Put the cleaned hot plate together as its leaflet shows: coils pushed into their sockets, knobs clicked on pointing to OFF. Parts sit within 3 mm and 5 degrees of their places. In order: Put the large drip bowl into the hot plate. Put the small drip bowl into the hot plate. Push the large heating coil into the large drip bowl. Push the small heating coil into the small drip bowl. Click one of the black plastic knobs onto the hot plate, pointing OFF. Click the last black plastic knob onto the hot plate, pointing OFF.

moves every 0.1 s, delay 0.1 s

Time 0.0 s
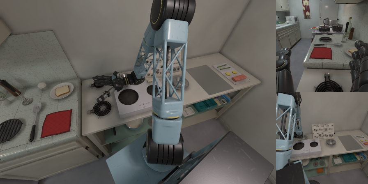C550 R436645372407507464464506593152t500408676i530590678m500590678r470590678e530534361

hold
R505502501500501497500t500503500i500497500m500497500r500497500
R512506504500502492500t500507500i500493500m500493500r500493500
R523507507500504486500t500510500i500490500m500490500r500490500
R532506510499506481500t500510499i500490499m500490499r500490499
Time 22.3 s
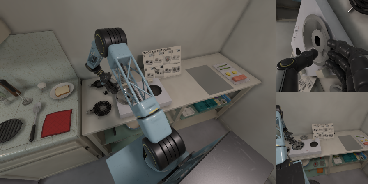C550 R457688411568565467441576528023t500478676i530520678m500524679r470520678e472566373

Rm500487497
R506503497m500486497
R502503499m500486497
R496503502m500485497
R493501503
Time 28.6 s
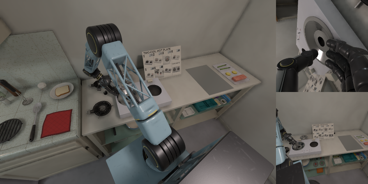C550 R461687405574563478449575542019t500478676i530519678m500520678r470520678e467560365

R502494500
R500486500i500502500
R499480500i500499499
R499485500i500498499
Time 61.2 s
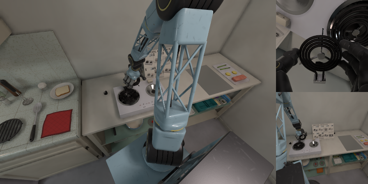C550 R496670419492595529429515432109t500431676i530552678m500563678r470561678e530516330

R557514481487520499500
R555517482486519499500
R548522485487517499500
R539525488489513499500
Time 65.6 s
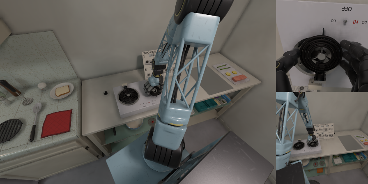C550 R537690410500600502406501466109t500433676i530553678m500564678r470562678e545524345

R501502508
R497500509
R496500511500499500500
R496500512
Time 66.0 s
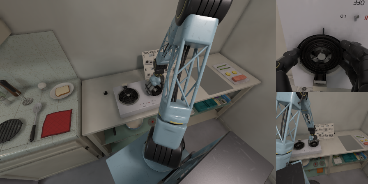C550 R539692414500600502406501466109t500433676i530553678m500565677r470562678e547527348

R495500515
R495500516
R496501514
hold
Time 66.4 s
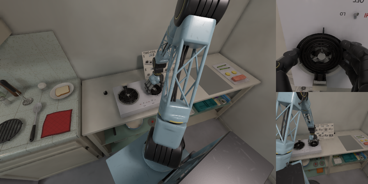C549 R538692417500600501407501464109t500433676i530554678m500565678r470562678e546528351

R497502508
hold
hold
R498502505
R499502502500500500500
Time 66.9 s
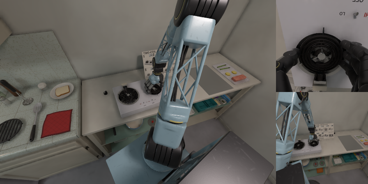C549 R538692417500600501407501464109t500433676i530554678m500565678r470562678e546528351

R500502500
R500502498
R501502497
R501502496
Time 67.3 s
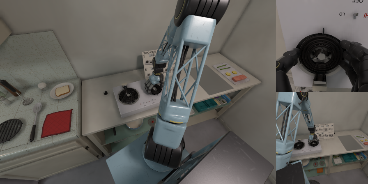C550 R538692416500600501407501464109t500433676i530553678m500565678r470562678e546528350

R501502496
hold
hold
hold
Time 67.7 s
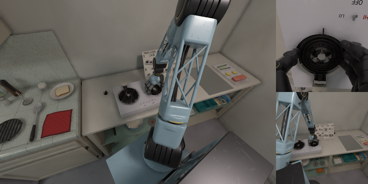C550 R538692416500600501407500464109t500433676i530553678m500565677r470562678e547527350

R501502497
R502502496
R502500497500499500500
R501499500501498500500
hold
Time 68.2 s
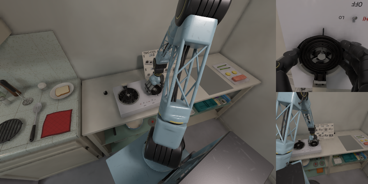C550 R538692415500600501407500464109t500433676i530553678m500565678r470562678e547527349

R500499501500499500500
R501500501
hold
hold
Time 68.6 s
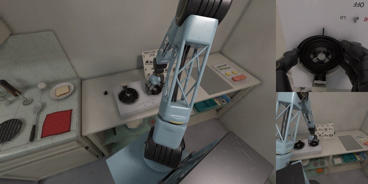C550 R539692415500600502407500462109t500433676i530553678m500565678r470562678e547527349

hold
R499499501
R499499502500501500500
R499499503
R499500504
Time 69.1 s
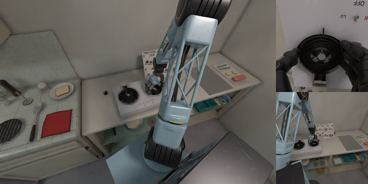C550 R539692416500600501407500463109t500433676i530553678m500565678r470562678e547527349

R498500505
R498500505
hold
R499500505
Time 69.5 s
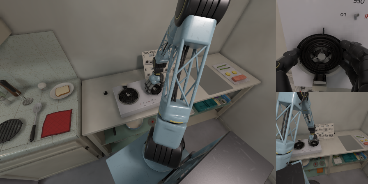C550 R538692417500600501407501463109t500433676i530554678m500565678r470562678e547528350

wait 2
R500501502
R501501499
R502501497
R502501495
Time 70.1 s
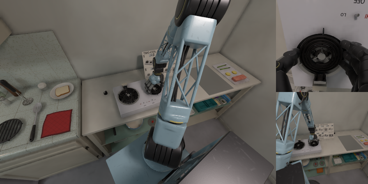C550 R538692417500600501407501463109t500433676i530553678m500565678r470562678e547528350

R502500496
R501498498
R500497500
hold
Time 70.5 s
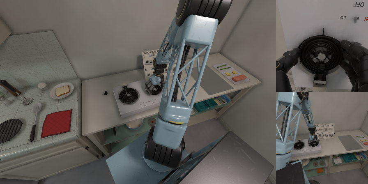C550 R539692415500600501407500463109t500433676i530553678m500565678r470562678e547527349

hold
hold
R499500502
R498500504
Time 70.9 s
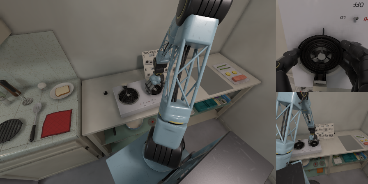C550 R539691415500600501407500463109t500433676i530553678m500565678r470562678e547527349

R497500506
R497499506
R498499504
hold
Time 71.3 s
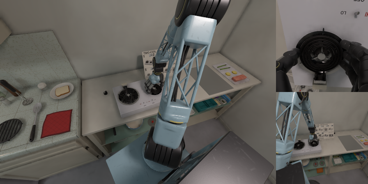C550 R538691418500600501407500463109t500433676i530553678m500565678r470562678e547528350

hold
hold
R499499503
R498499506
R497500507
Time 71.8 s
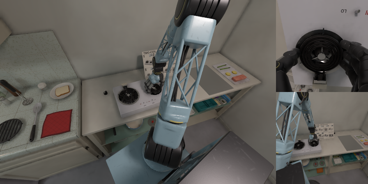C550 R537691419500600501407500463109t500433676i530553678m500565678r470562678e547528350

R498500506
R498500503
hold
R499500502
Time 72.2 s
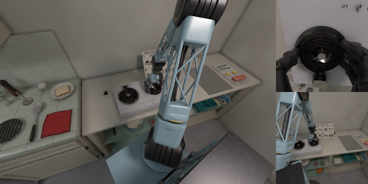C550 R537692420500600501407500463109t500433676i530553678m500565678r470562678e546529352

R499501502
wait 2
R499501502t500520500i500496501m500484501r500488501
Rt500508503i500513502m500495503r500507502
Rt500490504i500538498m500511504r500531498
